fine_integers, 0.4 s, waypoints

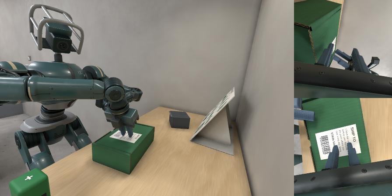R 537 -43 100, -6 43 -90, 99 12 0, 22. L 467 45 122, 97 -19 -18, 18 -2 98, 47. Base. Camera 830 -447 360, -45 86 -22, 88 47 6
53736,-4274,9961,-18363,-20754,-4167,2206,46657,4526,12185,14236,11932,9809,4654,0,0,0

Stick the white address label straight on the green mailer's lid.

49154,-4586,9293,-18342,-20745,-4143,2206,49293,14055,13132,14451,11428,9490,6286,-10,4,-3
